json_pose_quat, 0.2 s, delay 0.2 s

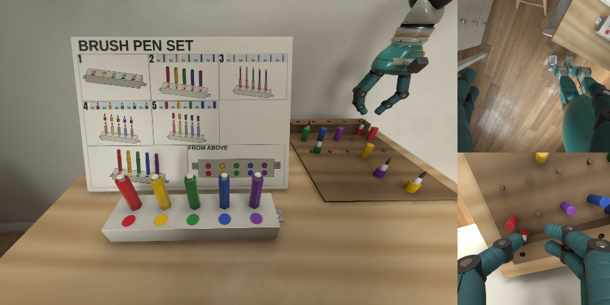R 428 -566 104, 1 0 -100, 57 82 1, 24, tips 0 -21 145, 12 20 146, -12 20 146. L 313 358 418, 0 -1 -100, 1 -100 1, 126, tips 0 75 145, 12 -74 147, -12 -74 147. Base. Head -24 37. Camera 188 -35 278, 73 -33 -60, -41 -91 0
{"right": {"position": [0.428, -0.566, 0.104], "rotation": [0.004, 0.301, 0.954, 0.003], "gripper": 0.024, "thumb": [0.000, -0.021, 0.145], "index": [0.012, 0.020, 0.146], "middle": [-0.012, 0.020, 0.146]}, "left": {"position": [0.313, 0.358, 0.418], "rotation": [0.003, 1.000, 0.003, 0.001], "gripper": 0.126, "thumb": [0.000, 0.075, 0.145], "index": [0.012, -0.074, 0.147], "middle": [-0.012, -0.074, 0.147]}, "base": [0.000, 0.000, 0.000], "head": [-0.420, 0.640]}

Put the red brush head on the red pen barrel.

{"right": {"position": [0.436, -0.597, 0.092], "rotation": [0.005, 0.080, 0.997, -0.001], "middle": [-0.012, 0.021, 0.146]}}
